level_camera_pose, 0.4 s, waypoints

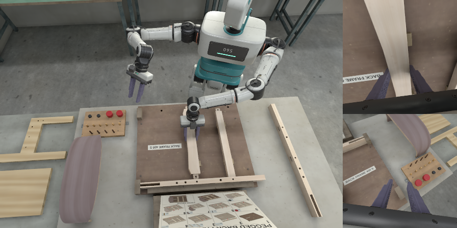R -200 853 564, -29 86 -41, -81 0 59, 43. L 113 1060 412, 2 94 -34, 100 0 6, 54. Base. Camera 1911, 0 88 48, 100 0 0
R450713391471586459419500559043 L528765353502594466600500506054 B500500500

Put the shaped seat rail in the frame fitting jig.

R450713391471587459419500558042 L529765348502594466600500506044
